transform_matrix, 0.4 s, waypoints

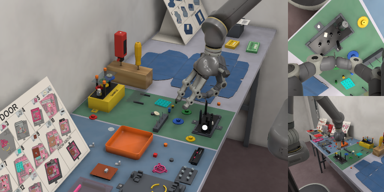R 446 -80 124, 4 6 -100, 61 79 7, 0, tips 0 -12 157, 30 101 175, 0 8 159, -30 96 176. Base. Camera -36 1360 1002, 39 -77 -50, -89 -46 1
matrix: -0.790 0.611 0.042 0.446 0.613 0.788 0.060 -0.080 0.004 0.073 -0.997 0.124; gripper: 0.000; thumb: 0.000 -0.012 0.157; index: 0.030 0.101 0.175; middle: 0.000 0.008 0.159; ring: -0.030 0.096 0.176
base: 0.000 0.000 0.000

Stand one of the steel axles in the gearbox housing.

matrix: -0.789 0.613 0.041 0.432 0.614 0.787 0.060 -0.073 0.004 0.073 -0.997 0.097; thumb: 0.000 -0.004 0.152; index: 0.030 0.107 0.170; middle: 0.000 -0.005 0.152; ring: -0.030 0.095 0.176
